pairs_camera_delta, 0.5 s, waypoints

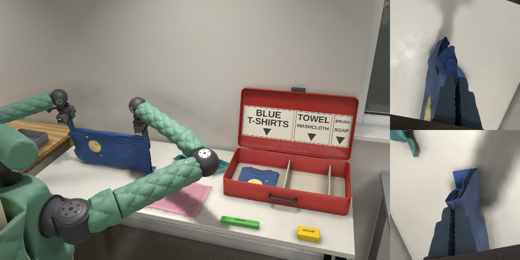R -254 39 2011, 11 75 65, -30 65 -70, 3. L -683 -14 2144, 11 75 66, 30 -65 69, 3. Base. Camera 1146, -3 -90 -44

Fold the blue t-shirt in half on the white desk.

R: position x=-15 y=+70 z=-20 rotation rx=+2.2 ry=+0.4 rz=-0.8 grip=-2 | L: position x=-15 y=+70 z=-19 rotation rx=+2.4 ry=+0.2 rz=-0.5 grip=-3 | base forward=+0 left=+0 turn_left=+0.0
